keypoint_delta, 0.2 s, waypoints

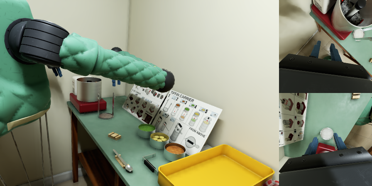R -140 326 1362, 4 100 -1, -45 1 -89, 53. L -576 307 1443, 19 91 36, 88 0 -47, 32. Base. Camera 1442, 2 27 96, 100 -7 0

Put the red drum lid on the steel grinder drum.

R529508458508499494503498497 L499501501500499501500500501
